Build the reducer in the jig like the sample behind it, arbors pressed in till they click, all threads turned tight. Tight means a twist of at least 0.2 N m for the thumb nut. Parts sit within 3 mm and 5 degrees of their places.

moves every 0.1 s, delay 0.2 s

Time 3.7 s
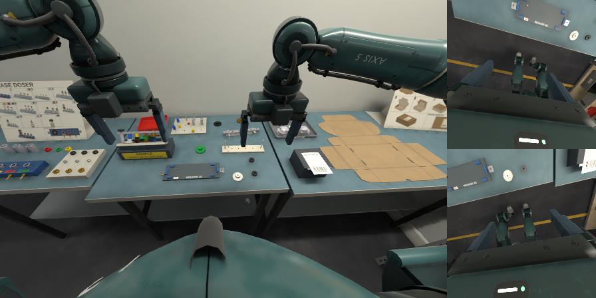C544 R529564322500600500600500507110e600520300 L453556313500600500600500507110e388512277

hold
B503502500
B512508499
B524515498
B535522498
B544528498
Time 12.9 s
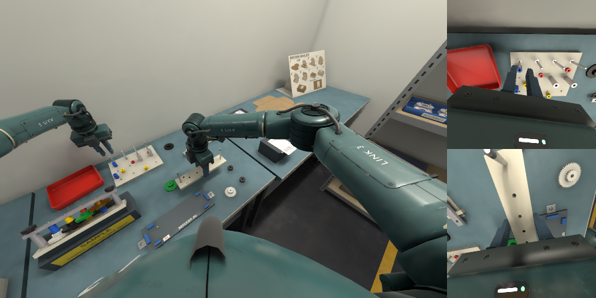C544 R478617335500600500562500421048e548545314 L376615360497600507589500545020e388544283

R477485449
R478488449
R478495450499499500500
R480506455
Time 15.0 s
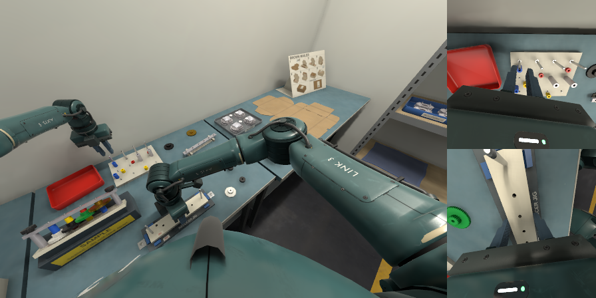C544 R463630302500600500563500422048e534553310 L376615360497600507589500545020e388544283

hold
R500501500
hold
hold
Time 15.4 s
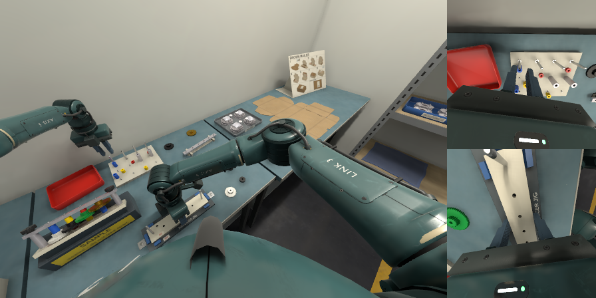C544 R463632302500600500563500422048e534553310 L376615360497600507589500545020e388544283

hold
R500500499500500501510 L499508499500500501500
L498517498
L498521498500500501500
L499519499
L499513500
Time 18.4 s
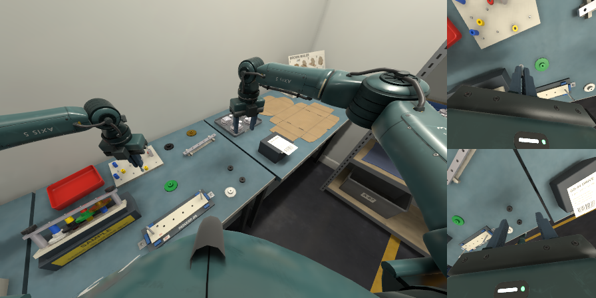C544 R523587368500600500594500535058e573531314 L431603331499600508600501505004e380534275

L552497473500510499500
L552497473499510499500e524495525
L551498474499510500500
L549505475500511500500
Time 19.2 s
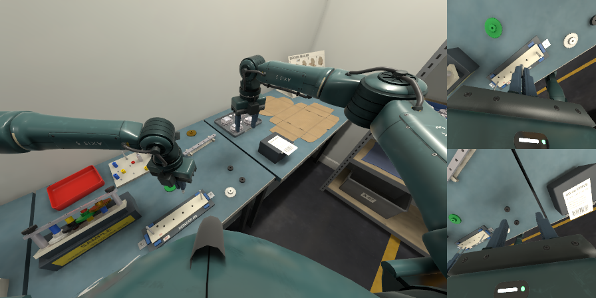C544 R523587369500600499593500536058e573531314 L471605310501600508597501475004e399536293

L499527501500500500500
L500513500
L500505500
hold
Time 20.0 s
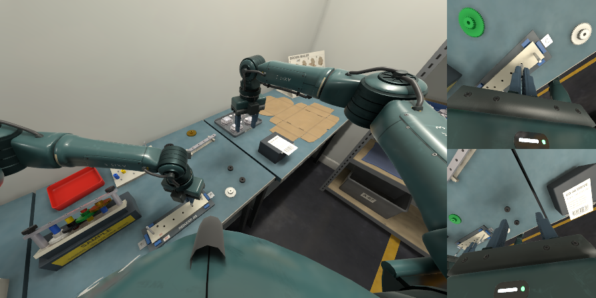C544 R523587369500600499593500536058e573531314 L472620310502600508596500474004e401543294

L500503500500513499500e500496500
L500503500500516500500
L500503500500517500500
L500503500500517500500
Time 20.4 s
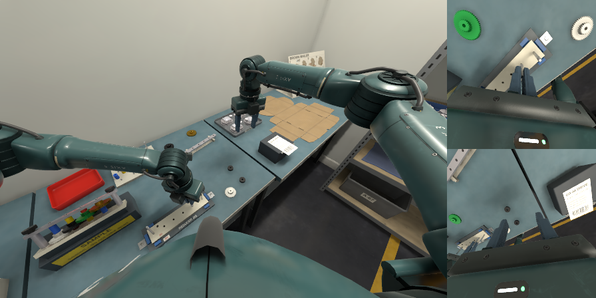C544 R523587369500600499593500536058e573531314 L472622309504600507593499462004e400542294

L500503501500516500500
L500505501500510500500
L500507500
L500509500
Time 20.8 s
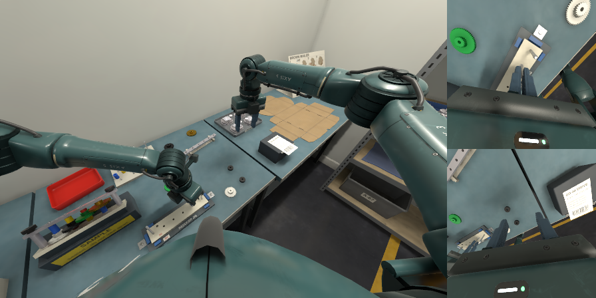C544 R523587369500600499593500536058e573531314 L472623309505600506581499442004e400542294

L500511500
L500511500
hold
L499506500
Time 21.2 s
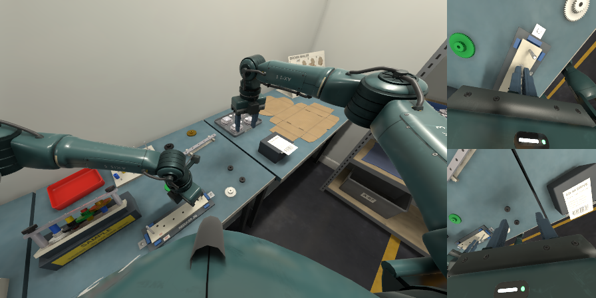C544 R523587369500600500593500536058e573531314 L473624310506600507580500440005e400543294

L499502500
L499498500
L500496500
L500496499
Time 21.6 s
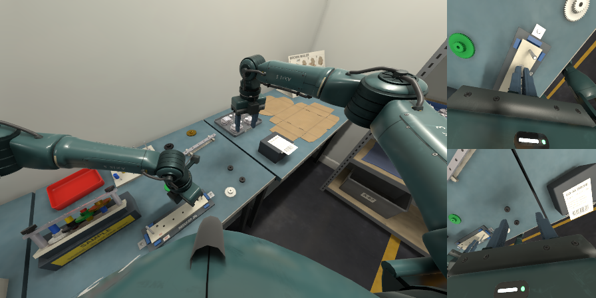C544 R523587369500600499593500536058e573531313 L472623309506600506580499441004e400542293

L500497500
hold
hold
hold
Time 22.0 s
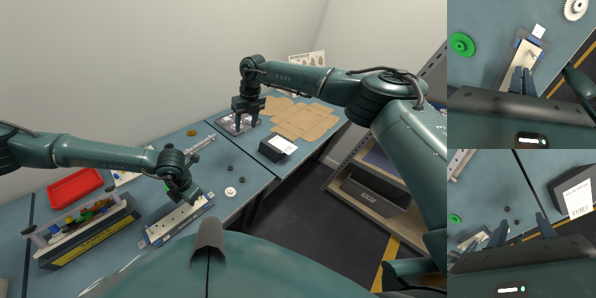C544 R523587369500600499593500536058e573531313 L472623309506600506581499441004e400542293

R496506489500499500475 L500502500
R492513477 L500504500500500500511
R489520465500498500500
R486523458500497500500
R485525454500497500500
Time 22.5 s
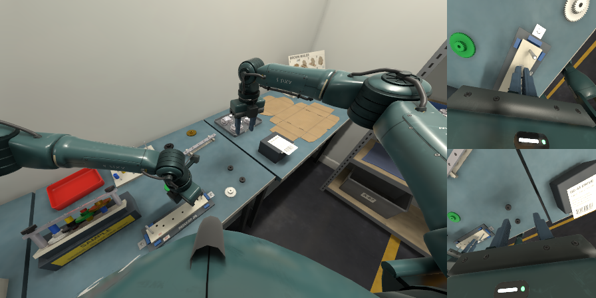C544 R521590363500600500593500537039e577532313 L472624309506600506581499441004e400543293

R484525453500497501500
R485526454e504506499
R485526454499498500500e501508500 L500498499
R485529456499497500500e498511501 L500487499
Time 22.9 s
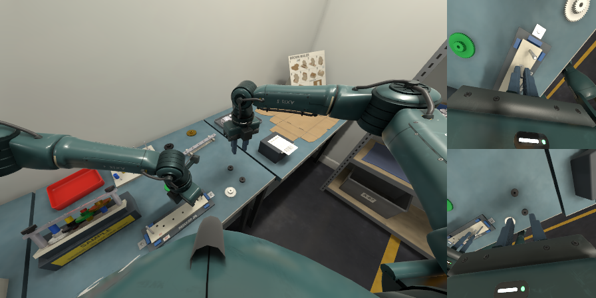C544 R514601344500600500591500541033e581536312 L472624309506600506581499441015e400543293

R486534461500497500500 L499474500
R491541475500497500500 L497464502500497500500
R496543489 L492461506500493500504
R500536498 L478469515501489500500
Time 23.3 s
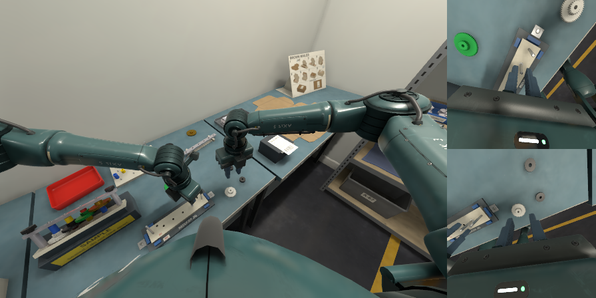C544 R509614327500600500590500544033e579542312 L472616309506600507581499441015e398538292

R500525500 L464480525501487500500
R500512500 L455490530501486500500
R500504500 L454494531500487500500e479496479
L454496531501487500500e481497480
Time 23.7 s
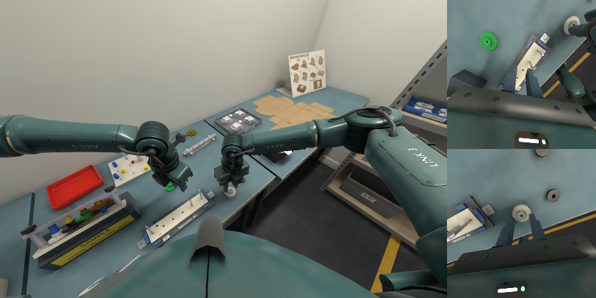C544 R508627326500600500589500545033e577548312 L461605317505600509589500455019e389533285

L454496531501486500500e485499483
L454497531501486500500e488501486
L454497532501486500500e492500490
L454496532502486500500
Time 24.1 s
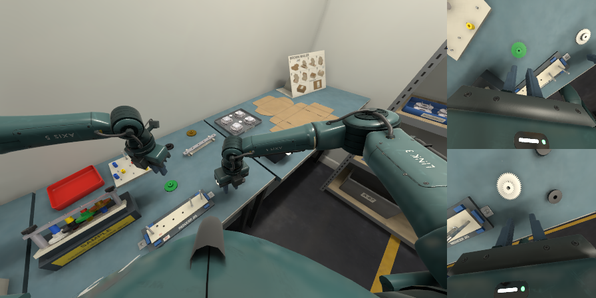C544 R508628326500600500589500545033e577548312 L442603330503599510596500473019e383533278

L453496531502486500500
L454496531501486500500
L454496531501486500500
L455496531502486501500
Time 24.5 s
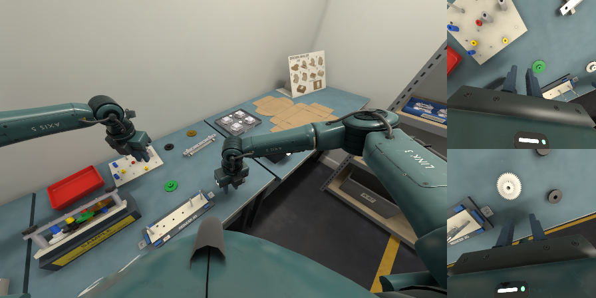C544 R508628326500600500589500545033e577548312 L422602343501599512600500493019e381534275

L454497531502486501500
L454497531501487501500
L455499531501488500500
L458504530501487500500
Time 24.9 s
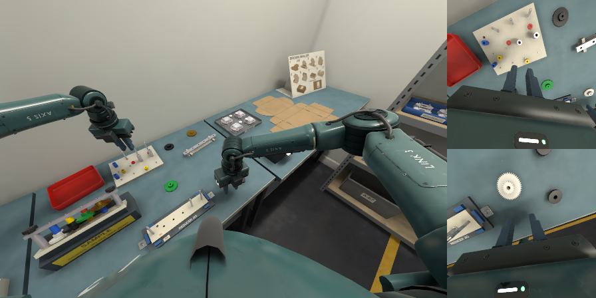C544 R508628326500600500589500545033e577548312 L403601356498599514599500513019e383535278

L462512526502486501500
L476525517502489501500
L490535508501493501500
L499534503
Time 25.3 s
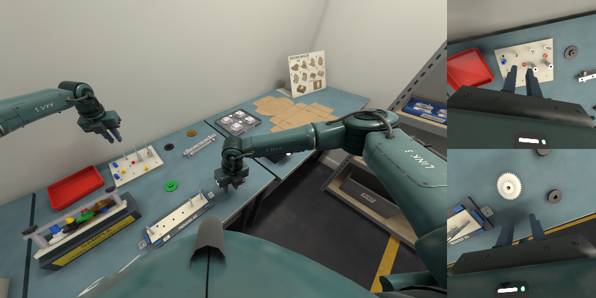C544 R508628326500600500589500545033e577548312 L386604367495599514595500532019e389539285

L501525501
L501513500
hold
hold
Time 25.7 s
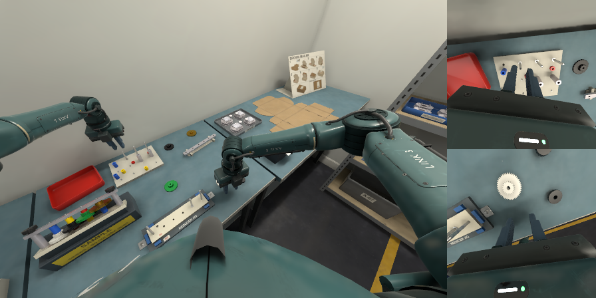C544 R508628326500600500589500545033e577548312 L385616368494599515593500535019e392544287

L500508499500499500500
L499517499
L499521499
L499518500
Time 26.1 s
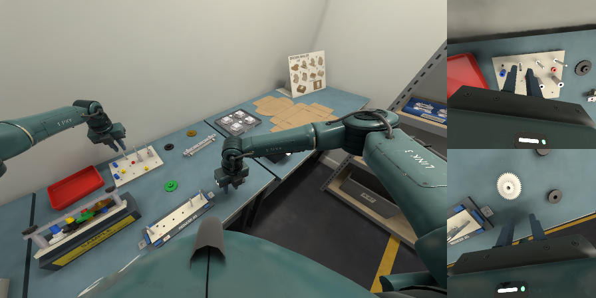C544 R508628326500600500589500545033e577548312 L385620368494599515593501536019e392546287

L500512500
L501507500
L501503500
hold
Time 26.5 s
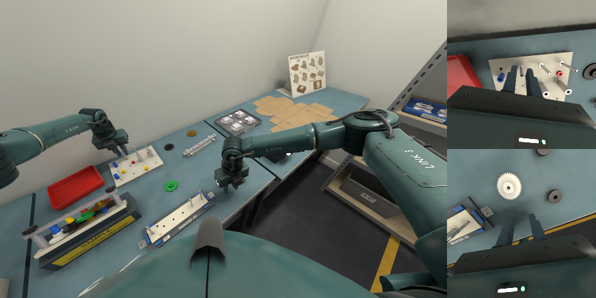C544 R508628326500600500589500545033e577548312 L385625368494599515593500536019e394549288

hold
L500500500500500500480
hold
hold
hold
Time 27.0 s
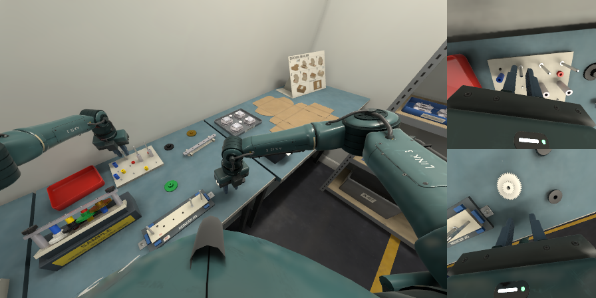C544 R508628326500600500589500545033e577548312 L385625368494599515593500536012e394549288

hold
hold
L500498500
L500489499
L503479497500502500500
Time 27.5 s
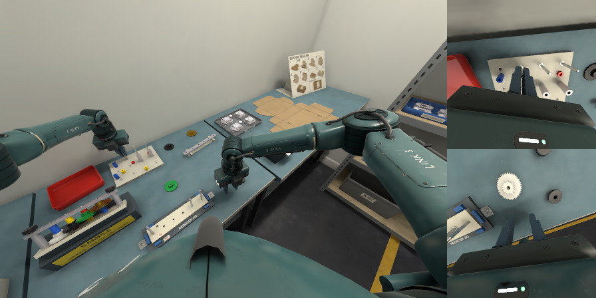C544 R508628326500600500589500545033e577548312 L385625368494599515593500536004e394549288

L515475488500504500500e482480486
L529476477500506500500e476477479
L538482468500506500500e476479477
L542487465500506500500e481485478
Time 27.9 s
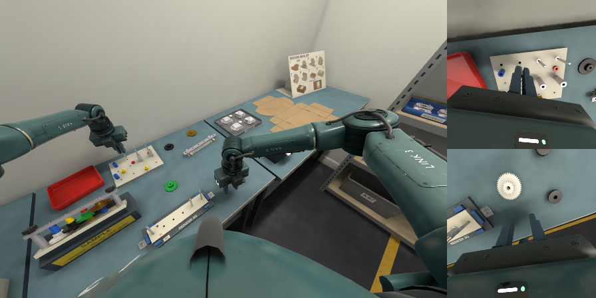C544 R508628326500600500589500545033e577548312 L389617364494599515595501533004e387541282

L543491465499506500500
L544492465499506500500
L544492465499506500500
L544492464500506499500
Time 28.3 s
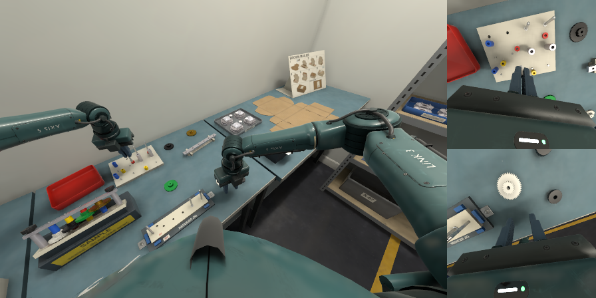C544 R508628326500600500589500545033e577548312 L406611350495599516597501524004e380536275

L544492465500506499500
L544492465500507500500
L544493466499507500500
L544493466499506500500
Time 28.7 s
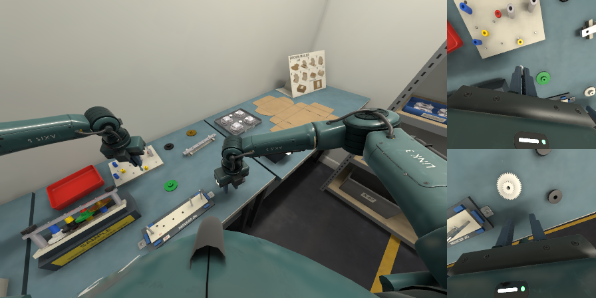C544 R508628326500600500589500545033e577548312 L425608336497599517599500516004e379534272

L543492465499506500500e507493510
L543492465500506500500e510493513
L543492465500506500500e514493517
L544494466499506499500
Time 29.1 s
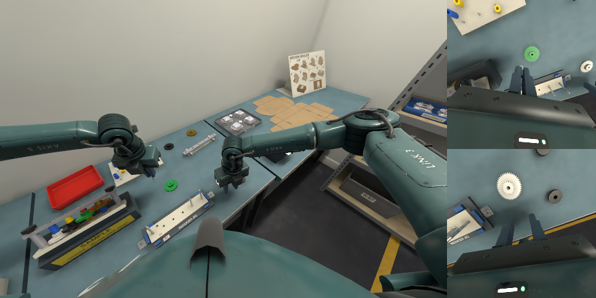C544 R508628326500600500589500545033e577548312 L443604321499599516600500506004e382532276

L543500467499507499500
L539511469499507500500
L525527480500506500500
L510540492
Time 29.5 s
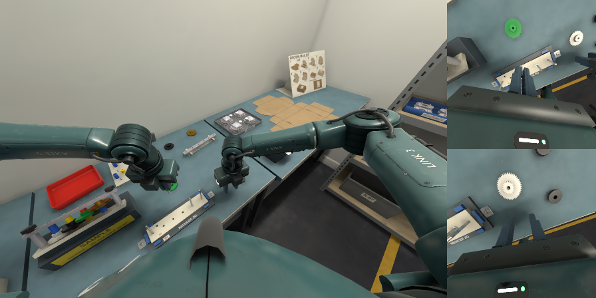C544 R508627326500600500589500545033e577548312 L461603307500599516600500497004e391532286

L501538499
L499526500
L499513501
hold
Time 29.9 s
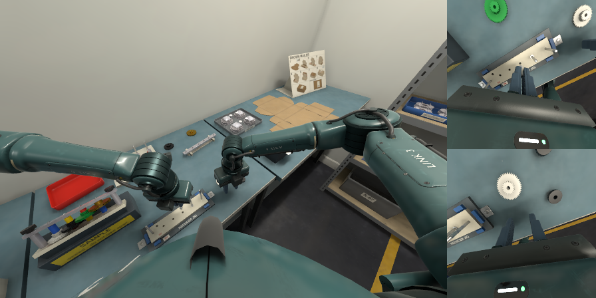C544 R508627326500600500589500545033e578548312 L466617304501599516600500493004e394540289

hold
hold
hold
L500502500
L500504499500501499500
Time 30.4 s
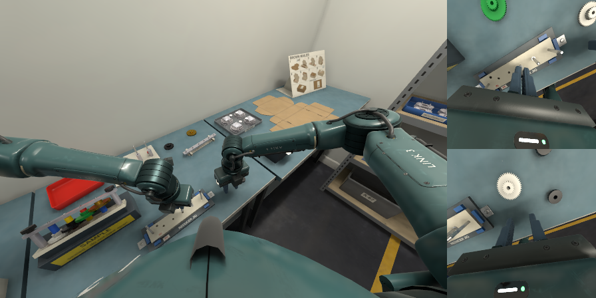C544 R508627326500600500589500545033e577548312 L465619304501599516600500493004e394541289

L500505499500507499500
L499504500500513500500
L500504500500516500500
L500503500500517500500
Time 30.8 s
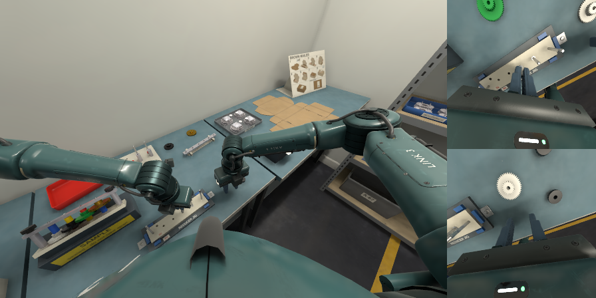C544 R508627326500600500589500545033e577548312 L465621304503599516599499484004e393541288

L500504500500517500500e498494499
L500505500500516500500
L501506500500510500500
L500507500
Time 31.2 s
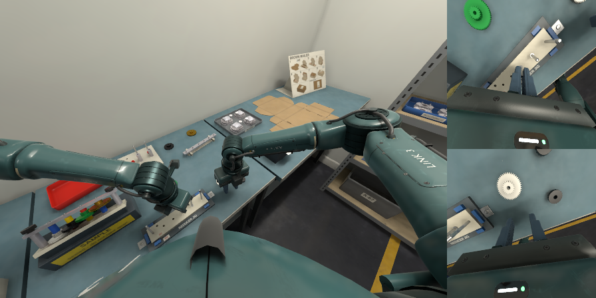C544 R508628326500600500589500545033e577548312 L465622304507599515592499461004e392540288

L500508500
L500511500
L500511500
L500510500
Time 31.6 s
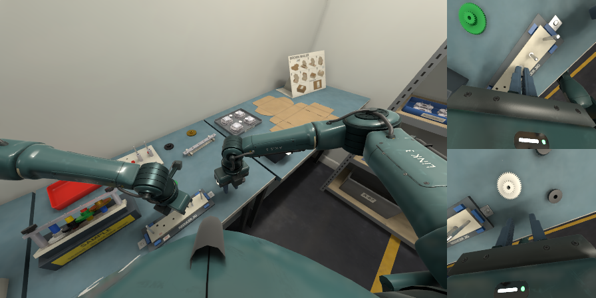C544 R508628326500600500589500545033e577548313 L465623304507599515591500458005e392540288

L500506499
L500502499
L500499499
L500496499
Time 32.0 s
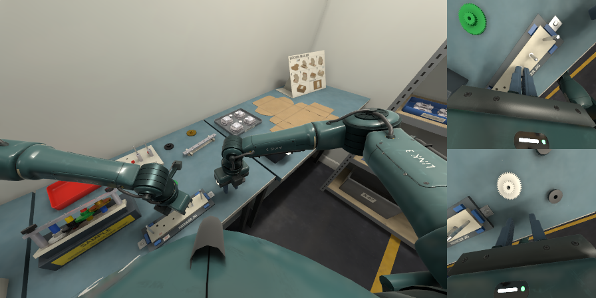C544 R508628326500600500589500545033e577548312 L465623304508599515591500458004e392540288

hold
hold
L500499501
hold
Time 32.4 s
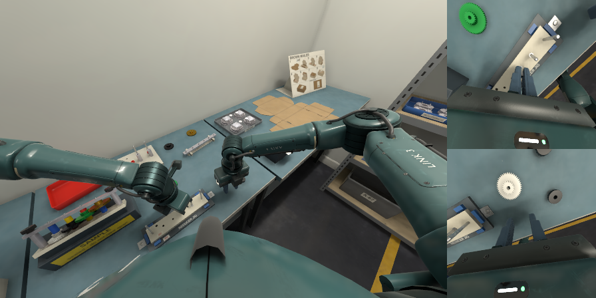C544 R508627326500600500589500545033e577548312 L465622303507599514591499458004e392540288

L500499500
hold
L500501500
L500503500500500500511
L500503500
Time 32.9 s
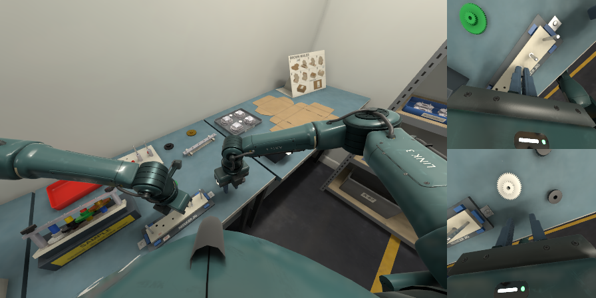C544 R508627326500600500589500545033e577548312 L465622304507599515591499458004e392540288

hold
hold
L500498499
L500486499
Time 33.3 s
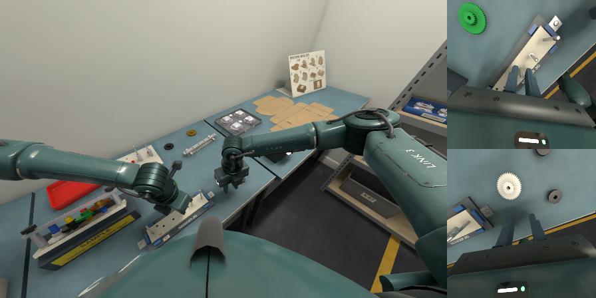C544 R508627326500600500589500545033e577548312 L465623304507599514591499458015e392540288

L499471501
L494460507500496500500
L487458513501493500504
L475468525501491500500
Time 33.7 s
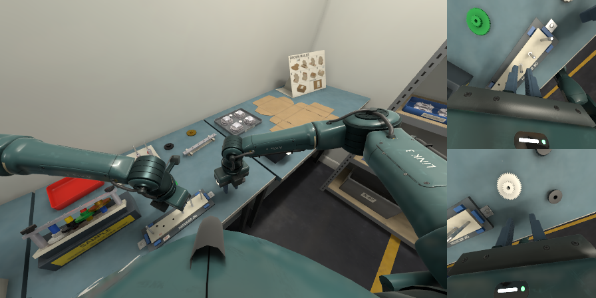C544 R508628326500600500589500545033e577548312 L464613304507599515592499460015e390535286

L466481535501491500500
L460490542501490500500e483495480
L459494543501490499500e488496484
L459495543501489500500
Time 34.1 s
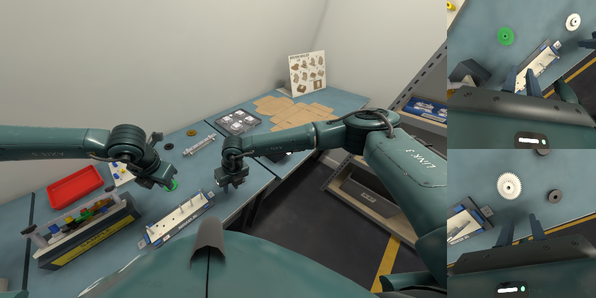C544 R508628326500600500589500545033e577548312 L452603318505598517596500472019e383530277

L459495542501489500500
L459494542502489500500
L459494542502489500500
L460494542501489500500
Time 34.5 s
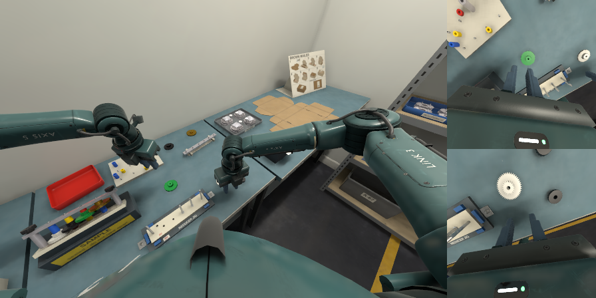C544 R508627326500600500589500545033e577548312 L434601335503598519599499488019e380530274

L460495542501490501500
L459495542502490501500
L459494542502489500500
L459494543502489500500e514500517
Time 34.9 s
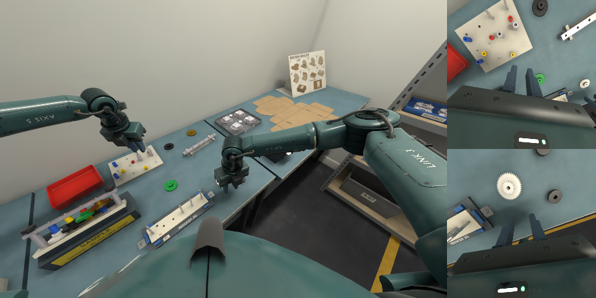C544 R508627326500600500589500545033e577548312 L417599353500598521600500503019e382531277

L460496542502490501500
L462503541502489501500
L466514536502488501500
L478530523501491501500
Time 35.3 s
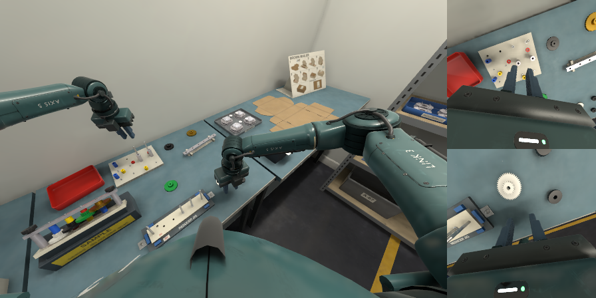C544 R508628326500600500589500545033e577548312 L400598370496597522598500518019e389533285

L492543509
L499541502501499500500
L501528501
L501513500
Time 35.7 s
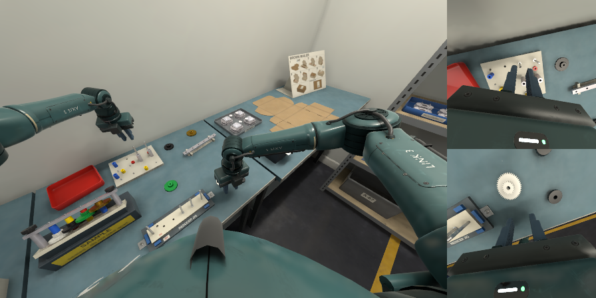C544 R508628326500600500589500545033e577548312 L394612376494597522597500526019e396541290

L501505500
hold
hold
L499508500
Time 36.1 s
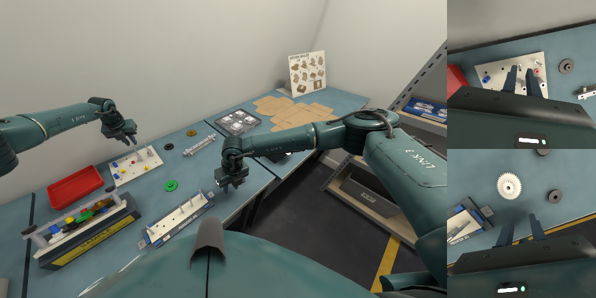C544 R508628326500600500589500545033e577548312 L395616376494597523596500526019e396543291

L499516499500499501500
L499520499
L500517500
L500513501
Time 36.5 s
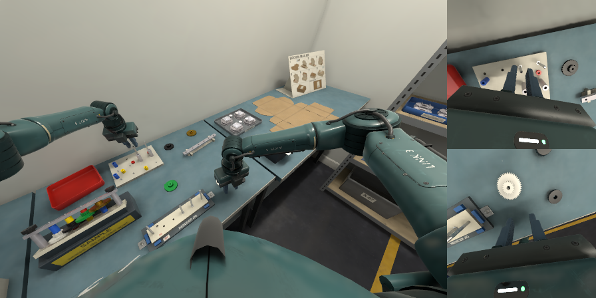C544 R508628326500600500589500545033e577548312 L394621376493597523596501527019e397546291

L500508500
hold
hold
hold
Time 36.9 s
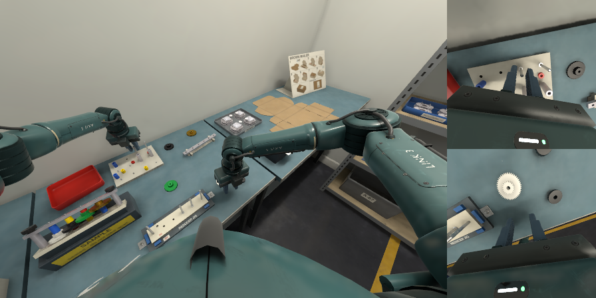C544 R508628326500600500589500545033e577548312 L394625376493597523596501527019e398548292

L500500501500500500480
hold
hold
hold
hold
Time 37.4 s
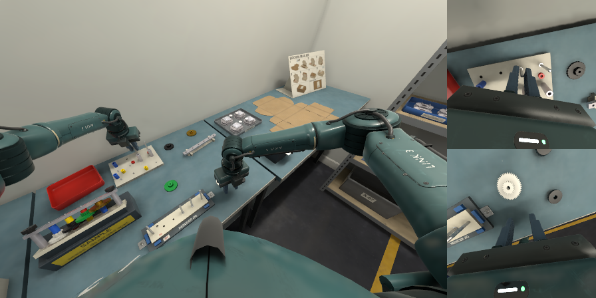C544 R508628326500600500589500545033e577548312 L394625376493597523596501527005e399548292

hold
L500494500
L500485500
L501472498
L502461496
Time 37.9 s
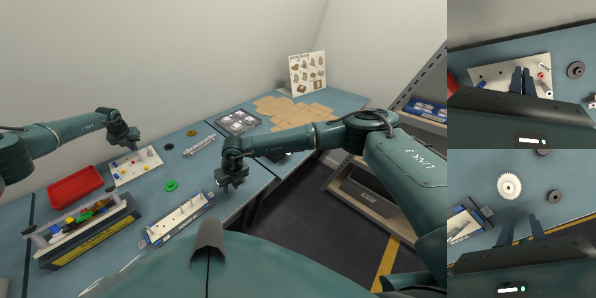C544 R508628326500600500589500545033e577548312 L394623376493597523596501527004e398546291

L509460488500501500500
Re500501500 L520471475e477474480
L529484463499501500500
L533492458
